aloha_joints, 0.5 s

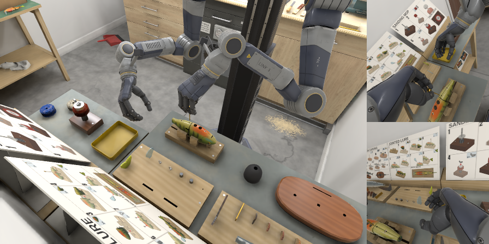R joints 48 9 -26 91 57 -75 -7, 482 -181 986, 0 75 -67, 100 0 0, 38, tips 15 20 124, 21 73 125, 4 73 125, -13 74 121, -28 76 110. L joints 18 36 -68 110 18 -88 31, 418 -30 1049, 0 0 -100, -86 51 0, 3, tips 16 -36 125, 21 -55 125, 4 -53 126, -12 -48 122, -28 -50 110. Torso joints 725. Base. Camera 878 237 1569, -56 -35 -75, -55 84 2
[0.313, 0.621, -1.184, 1.923, 0.305, -1.532, 0.539, 0.03, 0.016, -0.036, 0.125, 0.021, -0.055, 0.125, 0.004, -0.053, 0.126, -0.012, -0.048, 0.122, -0.028, -0.050, 0.110, 0.843, 0.156, -0.459, 1.590, 0.999, -1.314, -0.130, 0.40, 0.015, 0.020, 0.124, 0.021, 0.073, 0.125, 0.004, 0.073, 0.125, -0.013, 0.074, 0.121, -0.028, 0.076, 0.110, 0.725, 0.000, 0.000, 0.000]

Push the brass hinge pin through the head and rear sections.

[0.328, 0.595, -1.203, 1.910, 0.283, -1.503, 0.530, 0.00, 0.014, -0.044, 0.123, 0.020, -0.052, 0.124, 0.004, -0.047, 0.123, -0.012, -0.048, 0.122, -0.028, -0.050, 0.110, 0.843, 0.156, -0.459, 1.590, 0.999, -1.314, -0.129, 0.40, 0.015, 0.020, 0.124, 0.021, 0.073, 0.125, 0.004, 0.073, 0.125, -0.012, 0.073, 0.121, -0.028, 0.076, 0.110, 0.725, 0.000, 0.000, 0.000]
